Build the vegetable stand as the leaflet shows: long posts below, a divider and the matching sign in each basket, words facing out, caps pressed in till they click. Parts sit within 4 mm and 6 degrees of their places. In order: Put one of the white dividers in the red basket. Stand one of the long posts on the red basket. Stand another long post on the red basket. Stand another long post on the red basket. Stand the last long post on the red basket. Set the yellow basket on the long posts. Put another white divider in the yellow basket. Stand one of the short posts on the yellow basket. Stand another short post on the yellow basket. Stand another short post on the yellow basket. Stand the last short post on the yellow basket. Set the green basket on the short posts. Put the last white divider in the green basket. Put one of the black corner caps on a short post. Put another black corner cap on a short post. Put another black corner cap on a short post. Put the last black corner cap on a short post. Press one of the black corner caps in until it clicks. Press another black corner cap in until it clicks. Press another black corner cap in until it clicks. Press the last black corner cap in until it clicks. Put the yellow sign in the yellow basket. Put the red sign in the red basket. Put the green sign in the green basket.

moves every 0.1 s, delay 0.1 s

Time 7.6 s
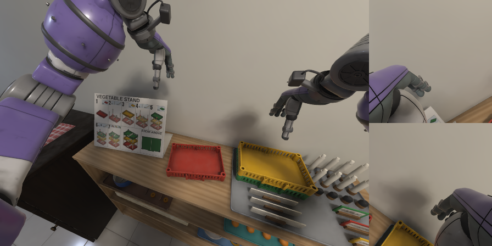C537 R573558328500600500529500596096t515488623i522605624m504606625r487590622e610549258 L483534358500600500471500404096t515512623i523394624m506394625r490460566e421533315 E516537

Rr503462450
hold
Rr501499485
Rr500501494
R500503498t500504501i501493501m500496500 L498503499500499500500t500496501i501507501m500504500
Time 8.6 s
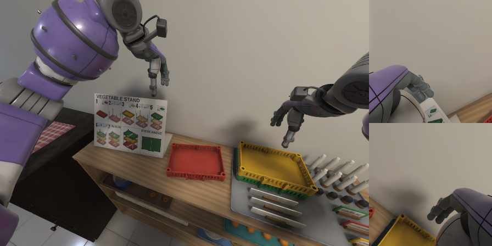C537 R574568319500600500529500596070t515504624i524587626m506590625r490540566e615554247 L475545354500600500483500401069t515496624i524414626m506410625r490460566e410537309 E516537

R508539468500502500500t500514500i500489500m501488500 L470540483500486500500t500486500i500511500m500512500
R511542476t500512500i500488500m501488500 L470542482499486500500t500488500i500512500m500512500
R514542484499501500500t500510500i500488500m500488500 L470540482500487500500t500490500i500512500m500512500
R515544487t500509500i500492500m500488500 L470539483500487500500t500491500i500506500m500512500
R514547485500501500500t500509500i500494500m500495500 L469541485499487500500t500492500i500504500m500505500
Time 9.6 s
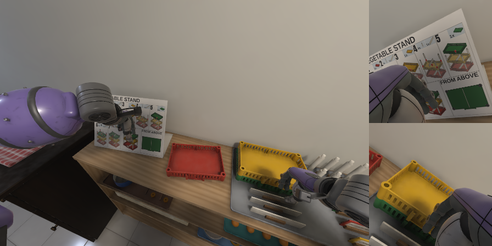C537 R583609296500600500533500595023t515527624i524564625m506566625r490541566e621556211 L446587342500600500529500404025t515474624i524434625m506434625r490460566e385542281 E517537

R494528480500501500500t501509498i499496499m500495499r500500498 L483546487500492500500i500498500m500499500r500500501
R496524489t501500500i500501500m500499500r500499500 L489542482500494500500r500499500
R499518496t500499500m500502500r500500501 L494536481500496500500
R500510499m500503501 L498527488500497500500
L500518495
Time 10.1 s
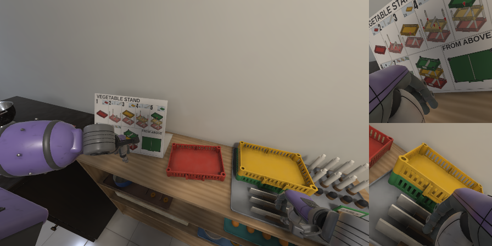C537 R580622289500600500533500594021t515529624i524565625m506565625r490540566e620559208 L439609334500600500540500408027t515474624i524432625m506433625r490459566e383543277 E516537

L500510499
L500503500
L500500500
hold
E496503
E477514
E449531
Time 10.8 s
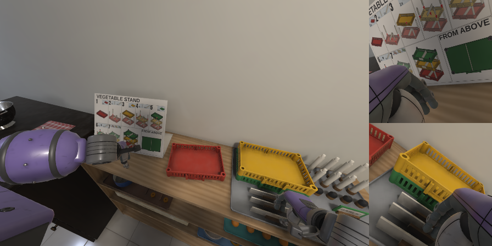C538 R580622289500600500533500595022t515528624i524566625m506566626r490540566e620558209 L438612333500600500541500409027t515474624i524432625m506433625r490459566e383544276 E516538

E426545
E423547
E443535
hold
hold
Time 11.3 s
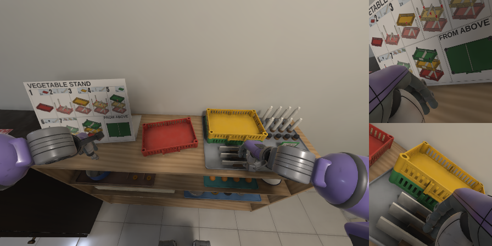C549 R557618314500600500501500600022t515528624i524566625m506566626r490540566e621555250 L409609310500600500568500427027t515474624i524432625m506433625r490459566e375541238 E497549

hold
hold
hold
hold
R499506501t500501501m500498500
R498512502t500504501i500497501m500494500e498505503
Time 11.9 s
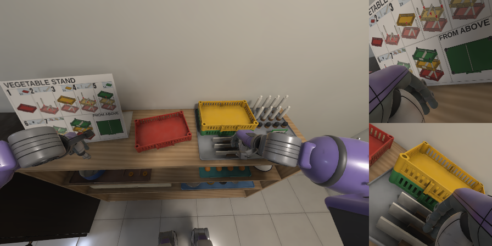C550 R555620316500600500498500600022t515529624i524566625m506565626r490540566e620555254 L407608308500600500570500429027t515474624i524432625m506433625r490459566e375540235 E496550

R499514501
R500513501t500506500i500495500m500494500
R500510500t500506500i500493500m500494500
R499506500t500506500i500494500m500494500
Rt500506500i500494500m500494500
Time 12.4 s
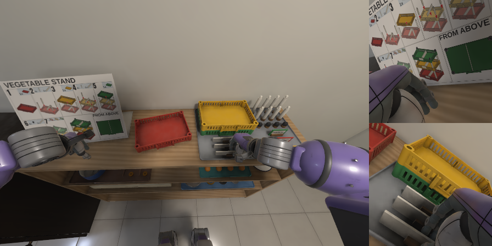C550 R554625316500600500498500600006t516536625i524558626m506556626r490540566e619558254 L407608308500600500570500429027t515474624i524432625m506433625r490459566e375540235 E496550

R500501500t499506499i500493499m500495499
Rt500502499i500496499m500499499
Rt500509496i499497498m499496497r500500499
Rt502517493i498495497m499493496r500500497
Rt502521491i498492496m499490495
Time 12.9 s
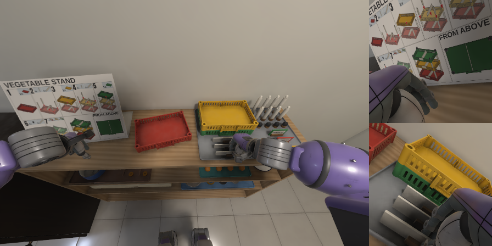C550 R554625316500600500498500600000t515540624i524554625m506554625r490541564e619558254 L407608307500600500570500429027t515474624i524432625m506433625r490459566e375540235 E496550

Rt502519492r500500497
R500496500r500500497
R500491499
R500485500r500500497
R500482501
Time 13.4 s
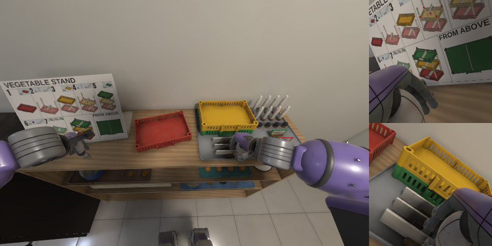C550 R554620316500600500498500600000t515540624i524554625m506554625r490541560e620556254 L407608308500600500570500429027t515474624i524432625m506433625r490459566e375540235 E496550

R501480504r500501497
R501479509500499500500
R498476516500497501500
R493472521501494501500m499490495r500501498
R486473524502490503500
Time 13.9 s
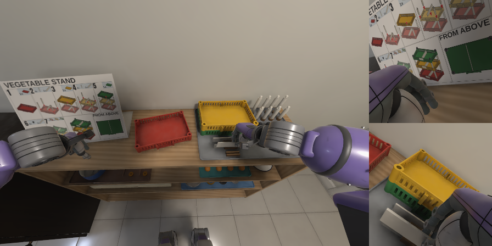C550 R553609322499600501494499600000t515540624i524554625m506554625r490542557e620553257 L407608308500600500570500429027t515474624i524432625m506433625r490459566e375540235 E496550

R479477523502486504500
R473480516503483505500
R470483506503482505500
R469486499504481505500
R468489496504481505500
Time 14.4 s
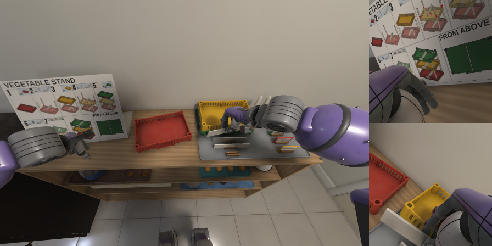C550 R539599329490599504465493593000t515540624i524554625m506554625r490542556e617555264 L407608308500600500570500429027t515474624i524432625m506433625r490459566e375540235 E496550

R468492495503481505500
R469495498503482505500
R470498503503482506500
R470499509503481506500
R471500512503481505500
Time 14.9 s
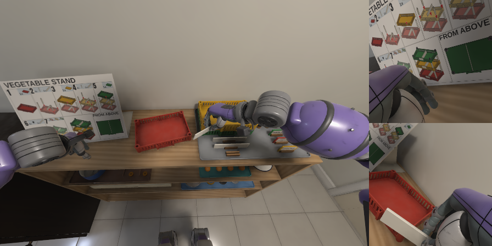C550 R521596330479598504434482573000t515540624i524554625m506554625r490542556e612560270 L407608308500600500570500429027t515474624i524432625m506433625r490459566e375540235 E496550

R471501513503482505500
R471501513503482505500
R471501513503481505500
R471501513503481505500
R471501513504482505500
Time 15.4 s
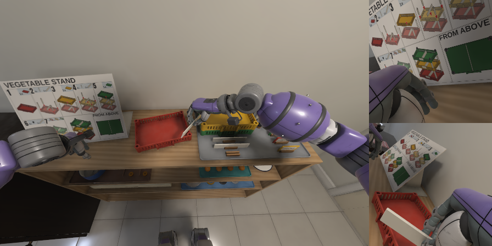C550 R507597336470595501417473549000t515540624i524554625m506554625r490542556e601565281 L407608308500600500570500429027t515474624i524432625m506433625r490459566e375540235 E496550

R471501513504482505500
R471502513503481505500
R471502513503481505500
R472504513504482505500
R473506512504483505500
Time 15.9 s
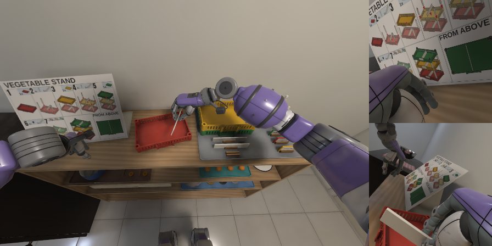C550 R491598343462592495409463517000t515540624i524554625m506553625r490542556e584570293 L407608307500600500570500429027t515474624i524432625m506433625r490459566e375540235 E496550

R473508512504483505500t502518493m499489494r500501500
R474511512503483504500
R476515511503484504500
R480523509503486504500
R484528507503488503500
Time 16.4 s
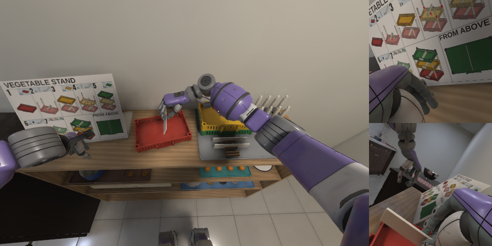C550 R477607348456589486412455485000t515540624i524554625m507553625r490543556e560572301 L407608307500600500570500429027t515474624i524432625m506433625r490459566e375540235 E496550

R491527504502492502500
R497521502501496501500
R501513501
R501505501
hold
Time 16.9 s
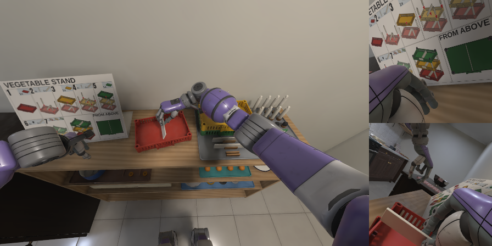C550 R475614349456588485414453479000t515540624i524554625m507553625r490543556e550572302 L407608308500600500570500429027t515474624i524432625m506433625r490459566e375540235 E496550

hold
R500500500500499499500
R500502500501498500500
R498504500502497500500
R498505500
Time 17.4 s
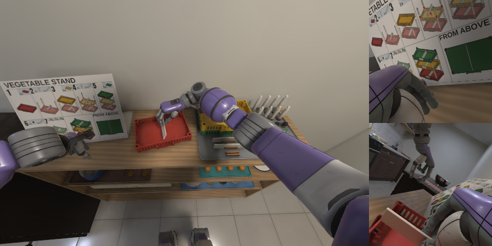C550 R475615349456589485414454477000t516540624i524554625m507553625r490543556e549571302 L407608308500600500570500429027t515474624i524432625m506433625r490459566e375540235 E496550

R500504501
R500503502
R499501503
R499502502502500501500
R500503500504500501500
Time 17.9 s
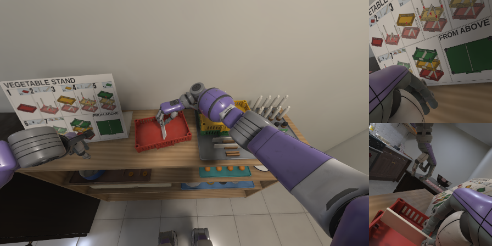C550 R474616350456589486415454475000t516540624i524554625m507553625r490543556e547570303 L407608308500600500570500429027t515474624i524432625m506433625r490459566e375540235 E496550

R501505498
R501504498
R501503499
R501502500
R501502500
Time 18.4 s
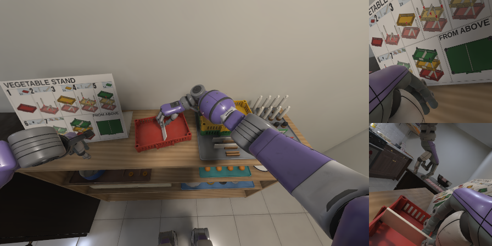C550 R475618350456589488415454474000t516540624i524554625m507553625r490543556e548572302 L407608308500600500570500429027t515474624i524432625m506433625r490459566e375540235 E496550

R501502500
R500501500501500498500
R500501500502500496500e506498502
R498500500503500492500
R497500499503500488500
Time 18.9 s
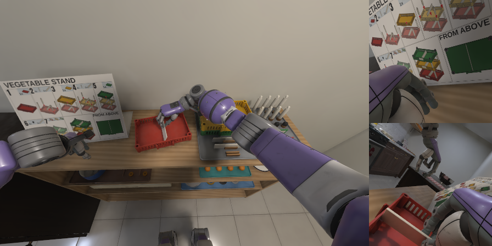C550 R475619349461592490412460473000t516540624i524554625m507553625r490543556e549571302 L407608307500600500570500429027t515474624i524432625m506433625r490459566e375540235 E496550

R495500499504500486500
R494501498504500486500
R493502498504500486500
R493504498503500486500
R494504499503500488500
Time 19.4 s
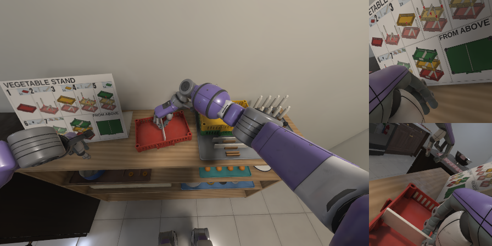C550 R473620349486599496405486471000t516540624i524554625m507553625r490543556e547567305 L407608307500600500570500429027t515474624i524432625m506433625r490459566e375540235 E496550

R496505499503500490500
R497505499502500494500
R499506500501500497500
R500506500
R500506500
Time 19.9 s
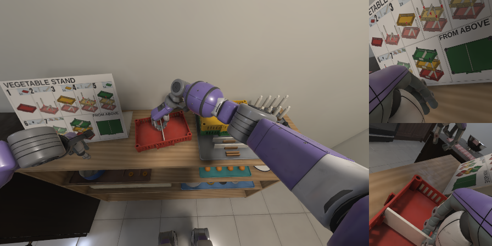C550 R472623349496600500404496471000t516540624i524554625m507553625r490543556e544565305 L407608307500600500570500429027t515474624i524432625m506433625r490459566e375540235 E496550

R500505500
R500503500
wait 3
R500501500t501510497i499496499m499494497
Rt501500500i500499500m500499500
Rt500499500i500501500m500501500
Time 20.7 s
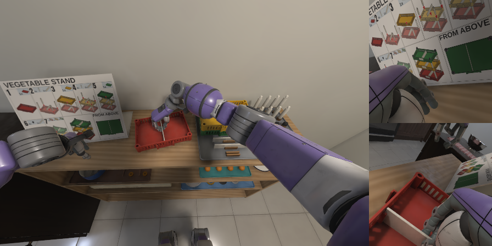C550 R472625349496600500404496471000t516539624i524554625m507553625r490543556e543566305 L407608307500600500570500429027t515474624i524432625m506433625r490459566e375540235 E496550

R500500500t500499500i500502500m500502500
R500494500t500499500i500503500m500502500
R500486500t500498500i500503500m500503500
R500480500t500495500i500504500m500506500r500498504
R500478500r500499505
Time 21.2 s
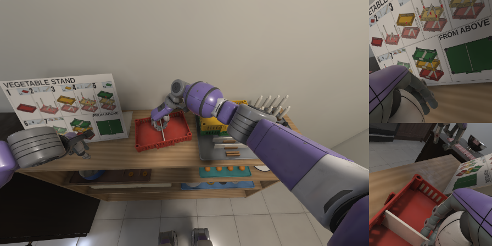C550 R472620349496600500404496471008t516535624i524558625m507558625r490543557e545564306 L407608307500600500570500429027t515474624i524432625m506433625r490459566e375540235 E496550

R500480500t499497500i500503500r500499505e506490505
R500486500r500499505e505492504
R500493500r500499505
Rr500499504
hold
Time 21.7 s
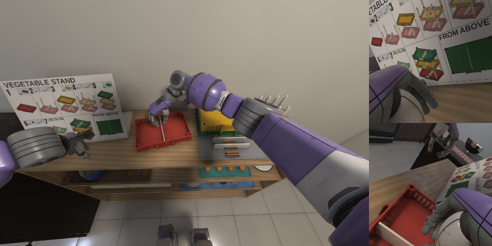C550 R472614349496600500404496471014t515532624i524561625m507561625r490541565e547561307 L407608307500600500570500429027t515474624i524432625m506433625r490459566e375540235 E496550

hold
B500499501
B499495510
B497487527
B496479542
B495475550
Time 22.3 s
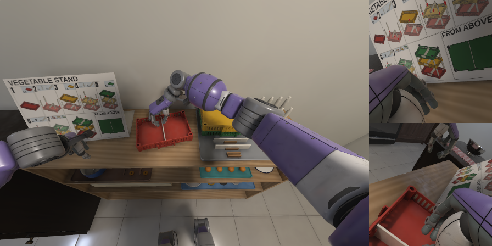C550 R472614348496600499404496471014t515532624i524561625m507561625r490540566e548561307 L407609307500600500570500429027t515474624i524432625m506433625r490459566e377540232 E496550

B496477545
B497483533
B499492516
hold
hold
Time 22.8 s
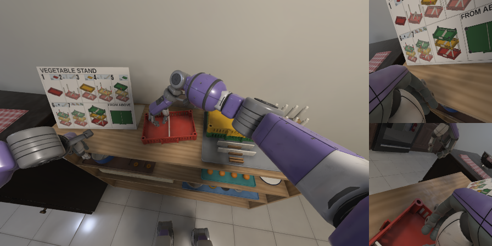C550 R472613349496600500404496471014t515532624i524561625m507561625r490540566e546561307 L407608307500600500570500429027t515474624i524432625m506433625r490459566e374540235 E496550

hold
hold
hold
hold
hold
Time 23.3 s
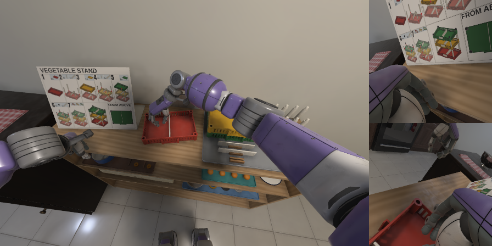C550 R472613349496600500404496471014t515532624i524561625m507561625r490540566e547561307 L407608307500600500570500429027t515474624i524432625m506433625r490459566e375540235 E496550

R511498499500504500500t500497500i499503500m500503500
R524495497500508500500t500491500i499509500m500509500
R536493496500511500500t500489500i500511500m500511500
R542492495500513500500
R548492494499515500500
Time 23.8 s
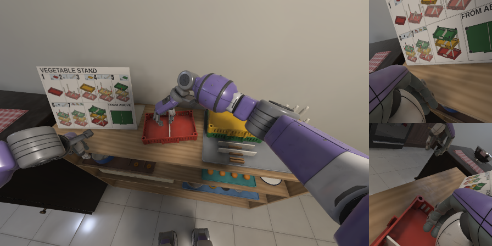C550 R483611347496600500401496483032t515524624i524570625m507571625r490540566e565563304 L407608307500600500570500429027t515474624i524432625m506433625r490459566e375540235 E496550

R551490495499516500500e555496483
R554490496499516499500e553492480
R556490496499517499500e551491476
R555490497499517500500e547490474
R556490498499517500500
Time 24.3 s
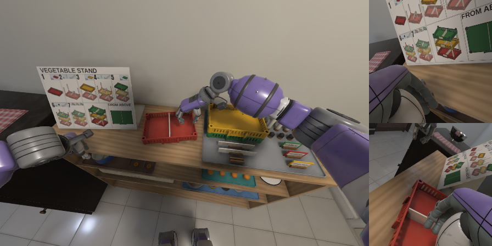C550 R511606345497600501401497513037t515521624i524573625m507573625r490540566e593560293 L407608307500600500570500429027t515474624i524432625m506433625r490459566e375540235 E496550

R555490500499516499500
R555490501499516499500
R554490503500516500500
R554490504500516500500
R554490506499517499500
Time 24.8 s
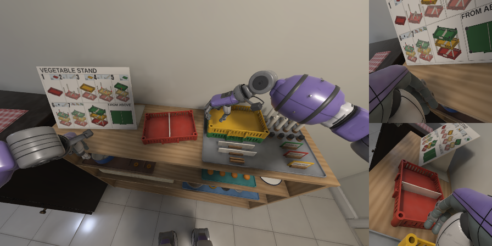C550 R540601345498600501409497542037t515521624i524573625m507573625r490540566e611553277 L407608307500600500570500429027t515474624i524432625m506433625r490459566e375540235 E496550

R553491507499516499500
R553491510500515499500
R552491512500515500500
R554490515500516499500e509485488
R552491515499515499500
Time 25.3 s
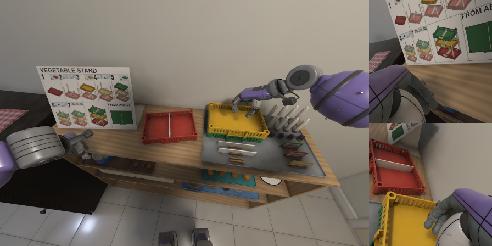C550 R569596350498600501426498567037t515521624i524573625m507573625r490540566e618545267 L407608307500600500570500429027t515474624i524432625m506433625r490459566e375540235 E496550

R552490517500514499500
R550492518500514500500
R552492519500515499500
R551493518500515499500
R547497516500514499500
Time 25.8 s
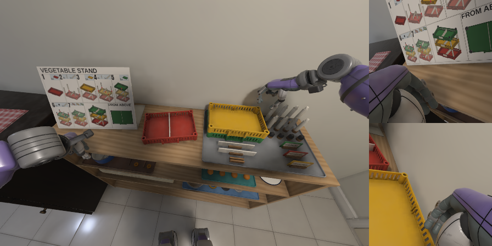C550 R596591359499600500446499584037t515521624i524573625m507573625r490540566e619543267 L407608307500600500570500429027t515474624i524432625m506433625r490459566e375540235 E496550

R541502515500513499500
R528508511500510499500
R515511506500507499500
R506509502500504499500
hold
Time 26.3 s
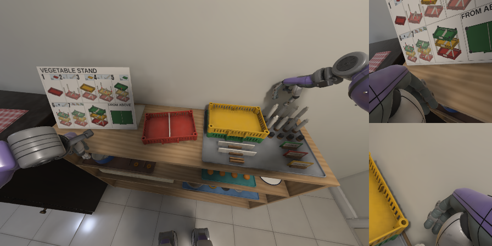C550 R612594365500600500463500593037t515521624i524573625m507573625r490540566e617545270 L407608307500600500570500429027t515474624i524432625m506433625r490459566e375540235 E496550

hold
hold
R499509500t500506500i500496500m500495500
R499518501
R500522501t500506500m500495500
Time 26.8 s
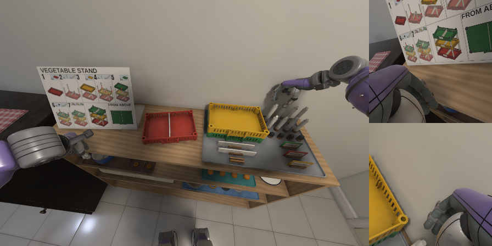C550 R612598365500600500463500593029t515525624i524570625m507569625r490540566e617546270 L407608307500600500570500429027t515474624i524432625m506433625r490459566e375540235 E496550

R500521501t500505500i500496500m500495500
R499516500t500504500m500495500
R500509500t500504500i500497500m500495500
R501503500t500504500i500496500m500495500
Rt500504500m500495500
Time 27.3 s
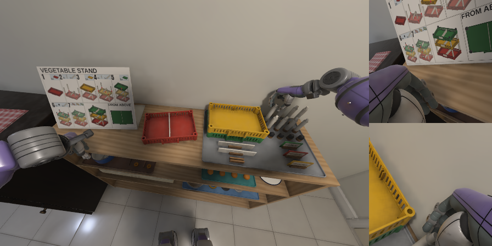C550 R612605365500600500463500593017t515531624i524565625m507562625r490540566e616549271 L407608307500600500570500429027t515474624i524432625m506433625r490459566e375540235 E496550

Rt500504500i500496500m500495500
Rt500500499i500496501m500499500
hold
Ri500495500
R500499500t500504499i499498499m499497499
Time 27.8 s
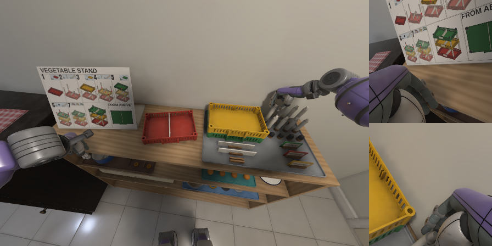C550 R612605365500600500463500593014t515531624i524560626m507560626r490540566e616549271 L407608307500600500570500429027t515474624i524432625m506433625r490459566e375540235 E496550

R500496500t501512498i499496498m499494498r500500498
R500491500t502517495i498494497m499492496r500500497
R500485500t501513497i499494498m500495498e503491499
R500481500t501511497m500495498r500500497
R500477500r500500497
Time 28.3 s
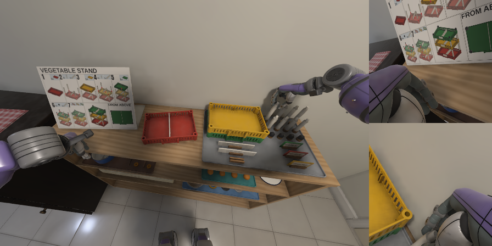C550 R612599365500600500463500593010t515534624i524560625m506558625r490541563e617546270 L407608307500600500570500429027t515474624i524432625m506433625r490459566e375540235 E496550

R499474499
R495468499m500494498r500500497
R488465497501500501500
R476467495502501501500
R465472491502501501500r500501498
